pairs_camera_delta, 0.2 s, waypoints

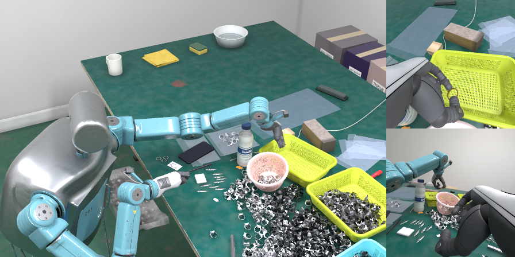R -56 188 1740, 25 20 95, 91 -39 -16, 21, tips 17 22 107, 17 72 108, 6 43 74. L 351 71 1947, 39 90 17, -20 27 -94, 8, tips 18 -30 107, 18 -62 108, 6 -45 64. Camera 1311, -1 -82 -57

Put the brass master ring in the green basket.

R: position x=+0 y=+0 z=-1 thumb thumb_x=+0 thumb_y=+0 thumb_z=+1 index index_x=+0 index_y=+0 index_z=+0 middle middle_x=+0 middle_y=+0 middle_z=+0 | L: position x=+25 y=+44 z=+80 rotation rx=+9.3 ry=-3.6 rz=-2.1 grip=-8 thumb thumb_x=+0 thumb_y=-1 thumb_z=-1 index index_x=+1 index_y=+4 index_z=-2 middle middle_x=+0 middle_y=+1 middle_z=+1
